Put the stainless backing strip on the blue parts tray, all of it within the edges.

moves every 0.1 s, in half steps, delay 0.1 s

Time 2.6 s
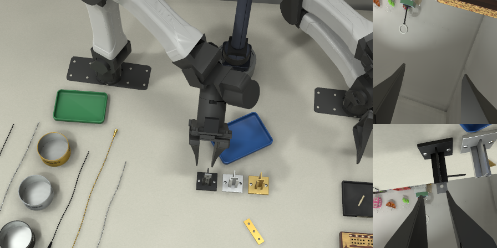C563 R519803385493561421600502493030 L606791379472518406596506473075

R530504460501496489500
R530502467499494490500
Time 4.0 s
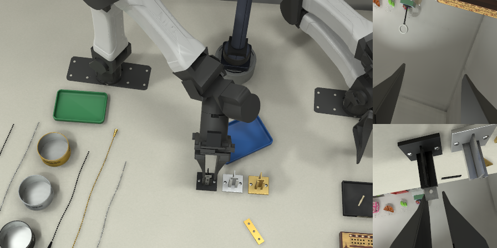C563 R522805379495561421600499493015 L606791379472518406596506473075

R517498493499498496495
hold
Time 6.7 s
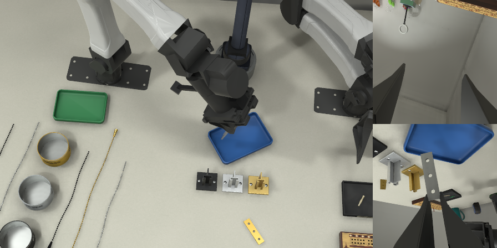C563 R536796404560576476537500593014 L606791379472518406596506473075

R507536540510444506500
hold
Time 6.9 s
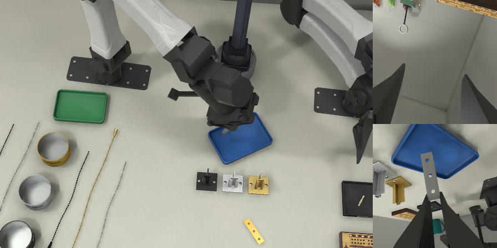C563 R537800408560579489520498598014 L606791379472518406596506473075

hold
hold
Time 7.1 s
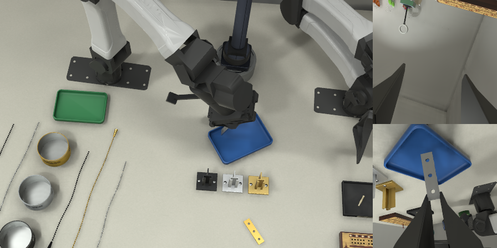C563 R537801410561579495512497599014 L606791379472518406596506473075

R502516501493494498500
R504528499486498496500
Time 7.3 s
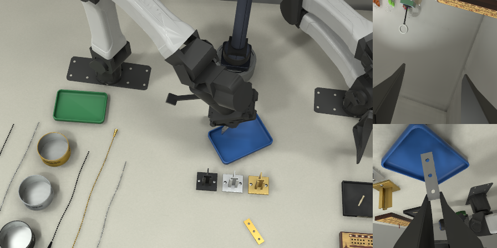C563 R537801410561579496510497599014 L606791379472518406596506473075

R506538500482498495500
R508536498481498493500
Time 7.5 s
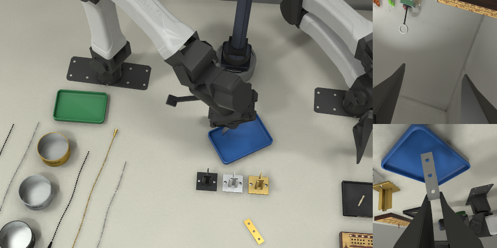C563 R538804411561579495509498600014 L606791379472518406596506473075

R532514487484500488500
R547506476488502487500
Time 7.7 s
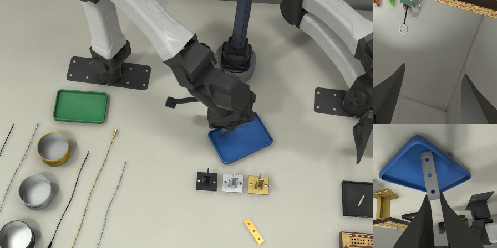C563 R538807412562578494509501600014 L606791379472518406596506473075

R556516476
R556532484495504491500
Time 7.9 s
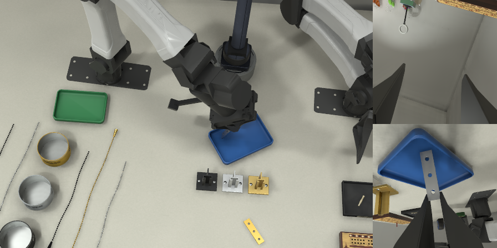C563 R540807410564576492508503600014 L606791379472518406596506473075

R547550491498504494500
R534562497501504496500
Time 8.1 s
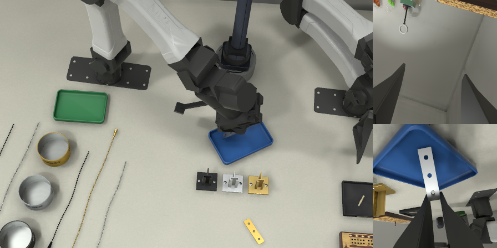C563 R544809410565575492508504600014 L606791379472518406596506473075

R525566499503502495500
R517562501
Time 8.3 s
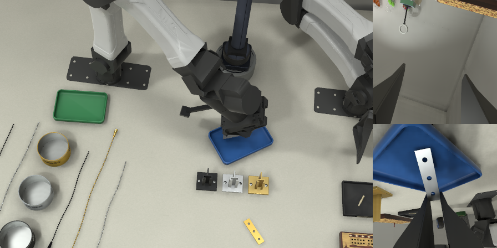C563 R547812410567574492509503600014 L606791379472518406596506473075

R509554502504500499500
R505544505504500499500
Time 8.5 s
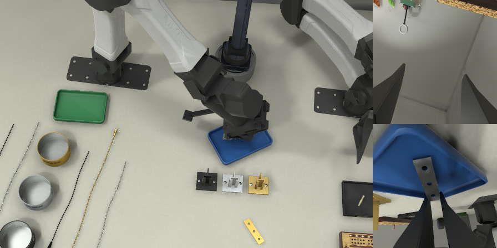C563 R548816409568573491509503600014 L606791379472518406596506473075

hold
hold
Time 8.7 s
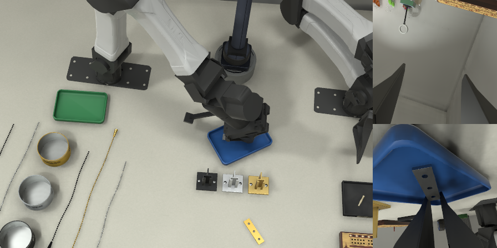C563 R549818409568573492509503600014 L606791379472518406596506473075

hold
hold
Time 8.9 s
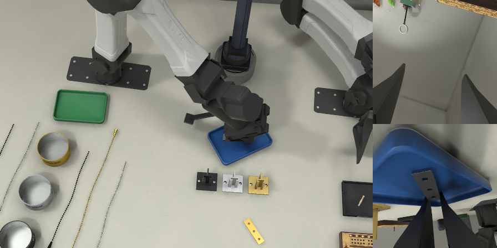C563 R549818409569572491509503600014 L606791379472518406596506473075

R498520507504498501526
hold
hold
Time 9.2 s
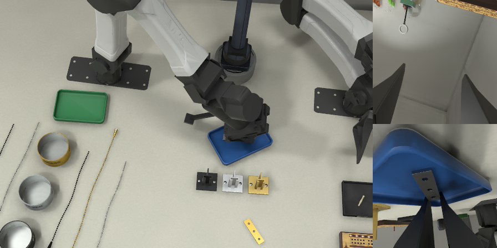C563 R549818409569572491509503600018 L606791379472518406596506473075

hold
R494516510
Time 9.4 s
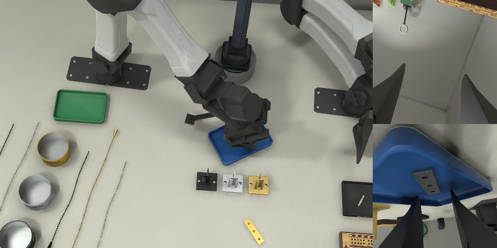C563 R550818409569572491509503600040 L606791379472518406596506473075

R494494508
R493468506505500503500
R487430497504504499500
R478392488501510496500
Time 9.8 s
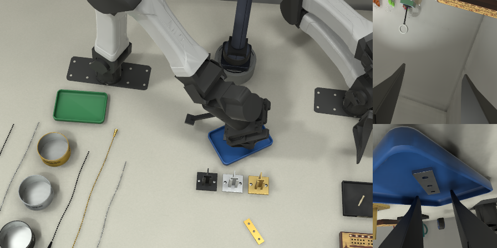C563 R549818409569572491509503600040 L606791379472518406596506473075

R469366469499516488500
R452362455497522482500
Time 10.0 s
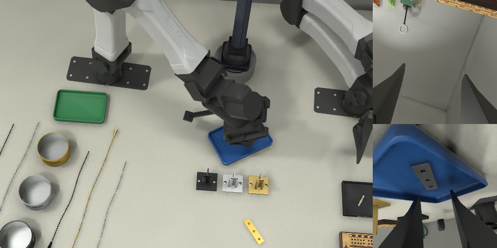C563 R548814409568573491510502599040 L606791379472518406596506473075

R430386449500528484500
R412418452503528487500
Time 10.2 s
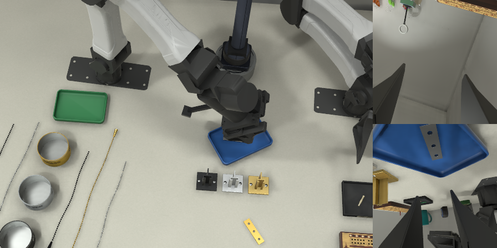C563 R546802404572568486515505599040 L606791379472518406596506473075

R414450460505524488500
R426472467506516490500
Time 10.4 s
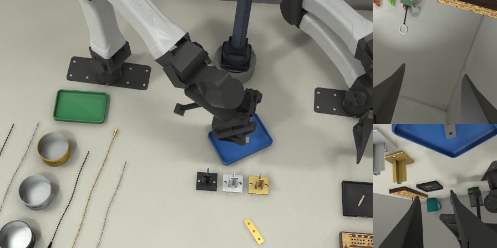C563 R540794399573565478523506597040 L606791379472518406596506473075

R448490485507508494500
R469506502
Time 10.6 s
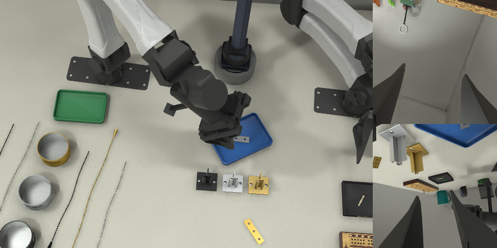C563 R534790395574562473531506595040 L606791379472518406596506473075

hold
hold
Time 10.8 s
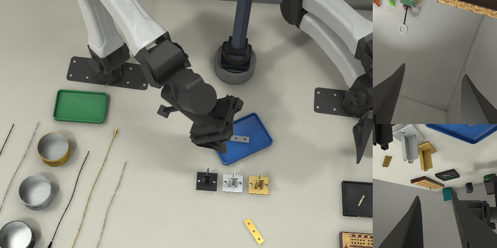C563 R531790393574561471533504594040 L606791379472518406596506473075

hold
hold
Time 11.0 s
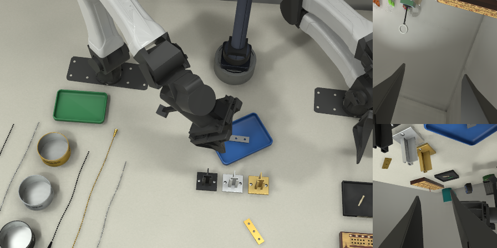C563 R531790393574561472533503594040 L606791379472518406596506473075

hold
hold
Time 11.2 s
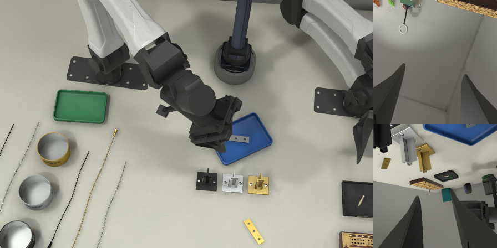C563 R531790393574561473532503595040 L606791379472518406596506473075

hold
hold
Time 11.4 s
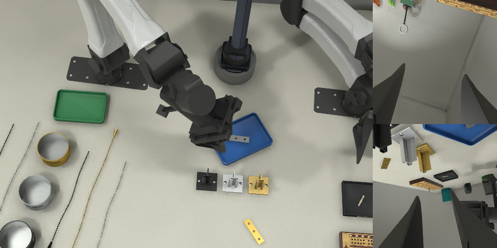C563 R531790393574561473532503595040 L606791379472518406596506473075

hold
hold
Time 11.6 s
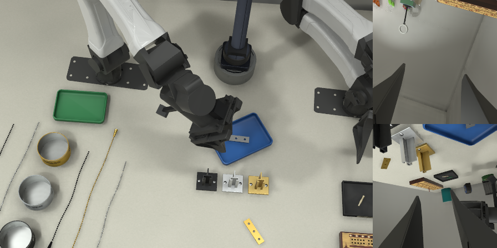C563 R531790393574561473532503595040 L606791379472518406596506473075

hold
hold
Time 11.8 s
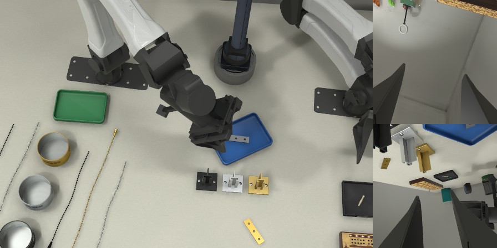C563 R531790393574561473532503595040 L606791379472518406596506473075

done
